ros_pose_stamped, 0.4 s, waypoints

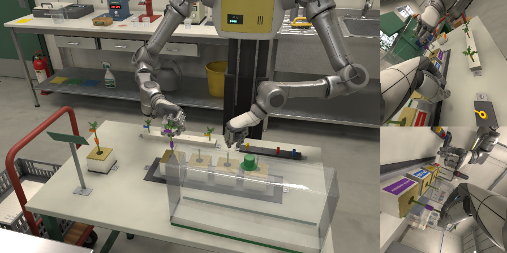R 649 -177 169, 95 17 -27, -16 99 4, 0, tips 18 43 122, 20 56 123, 7 48 68, -11 46 60. L 526 26 76, 5 -9 -99, -47 88 -11, 7, tips 16 -34 134, 17 -67 136, 7 -47 80, -11 -44 71. Base. Camera 1500 142 776, -81 -24 -54, -27 96 -3
right_pose: {position: {x: 0.6493, y: -0.1769, z: 0.1693}, orientation: {x: -0.051, y: 0.794, z: 0.066, w: 0.602}}
right_gripper: {position: 0.0000}
right_thumb: {thumb_x: 0.0183, thumb_y: 0.0426, thumb_z: 0.1222}
right_index: {index_x: 0.0198, index_y: 0.0564, index_z: 0.1232}
right_middle: {middle_x: 0.0071, middle_y: 0.0482, middle_z: 0.0682}
right_ring: {ring_x: -0.0108, ring_y: 0.0463, ring_z: 0.0602}
left_pose: {position: {x: 0.5258, y: 0.0260, z: 0.0758}, orientation: {x: -0.243, y: 0.969, z: -0.051, w: 0.015}}
left_gripper: {position: 0.0074}
left_thumb: {thumb_x: 0.0157, thumb_y: -0.0335, thumb_z: 0.1343}
left_index: {index_x: 0.0171, index_y: -0.0671, index_z: 0.1358}
left_middle: {middle_x: 0.0071, middle_y: -0.0472, middle_z: 0.0803}
left_ring: {ring_x: -0.0108, ring_y: -0.0437, ring_z: 0.0710}
base: {forward: 0.0000, left: 0.0000, turn_left: 0.000}

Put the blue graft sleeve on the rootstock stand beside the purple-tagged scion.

right_pose: {position: {x: 0.6496, y: -0.1757, z: 0.1577}, orientation: {x: -0.051, y: 0.794, z: 0.066, w: 0.602}}
right_thumb: {thumb_x: 0.0193, thumb_y: 0.0514, thumb_z: 0.1182}
right_index: {index_x: 0.0206, index_y: 0.0505, index_z: 0.1203}
right_middle: {middle_x: 0.0071, middle_y: 0.0482, middle_z: 0.0681}
right_ring: {ring_x: -0.0108, ring_y: 0.0463, ring_z: 0.0601}
left_pose: {position: {x: 0.4960, y: 0.1304, z: 0.0883}, orientation: {x: -0.084, y: 0.995, z: -0.053, w: 0.004}}
left_gripper: {position: 0.0078}
left_thumb: {thumb_x: 0.0155, thumb_y: -0.0327, thumb_z: 0.1340}
left_index: {index_x: 0.0171, index_y: -0.0671, index_z: 0.1359}
left_middle: {middle_x: 0.0071, middle_y: -0.0466, middle_z: 0.0796}
left_ring: {ring_x: -0.0108, ring_y: -0.0437, ring_z: 0.0711}
base: {forward: 0.0001, left: -0.0001, turn_left: 0.000}
